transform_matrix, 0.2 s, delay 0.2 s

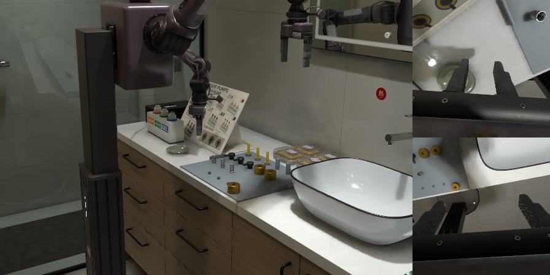R 460 -318 499, 0 0 -100, 0 -100 0, 110. L 399 272 115, 0 0 -100, -51 -86 0, 36. Base. Camera -519 -1685 746, 42 86 -29, 90 -44 0
right matrix: 1.000 0.000 -0.002 0.460 0.000 -1.000 -0.001 -0.318 -0.002 0.001 -1.000 0.499; gripper: 0.110
left matrix: 0.862 -0.506 -0.003 0.399 -0.506 -0.862 0.004 0.272 -0.005 -0.002 -1.000 0.115; gripper: 0.036
base: 0.000 0.000 0.000

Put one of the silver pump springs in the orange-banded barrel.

right matrix: 1.000 0.000 -0.002 0.460 0.000 -1.000 0.000 -0.319 -0.002 0.000 -1.000 0.499
left matrix: 0.862 -0.506 -0.001 0.408 -0.506 -0.862 0.001 0.178 -0.001 -0.001 -1.000 0.091
